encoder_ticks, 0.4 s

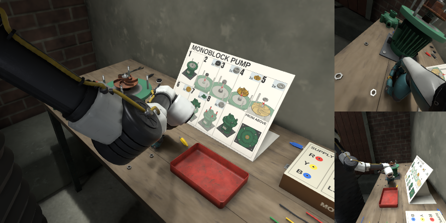R joints -1 42 70 81 -57 -57, 355 -443 -2, -9 15 -99, 86 51 0, 3, tips 18 34 106, 18 58 108, 6 45 63, -10 43 57, -22 41 52. Torso joints 443. Base. Camera -301 -446 592, 82 -7 -57, -10 -100 -1
2041,2522,2844,2970,1394,1403,3,18,34,106,18,58,108,6,45,63,-10,43,57,-22,41,52,443,0,0,2048

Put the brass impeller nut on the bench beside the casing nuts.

2041,2521,2843,2970,1394,1403,12,17,28,107,17,65,108,6,45,69,-10,42,60,-22,39,57,443,0,0,2048
